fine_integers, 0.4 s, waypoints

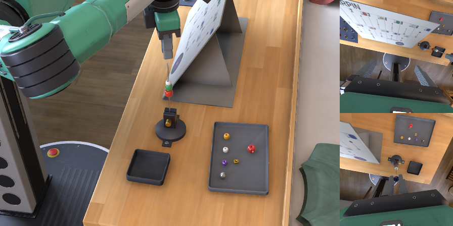R 456 -163 1112, 1 0 -100, 33 -94 0, 14. L 420 81 1219, 0 0 -100, 0 -100 0, 110. Camera 652 -1160 1901, -14 70 -70, 99 16 -3
45602,-16318,111181,30959,5332,141,1403,42042,8054,121872,-31409,-7,6,11000

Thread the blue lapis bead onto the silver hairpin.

45591,-16295,109814,30964,5336,138,988,41991,8045,121894,-31413,-7,-15,11000
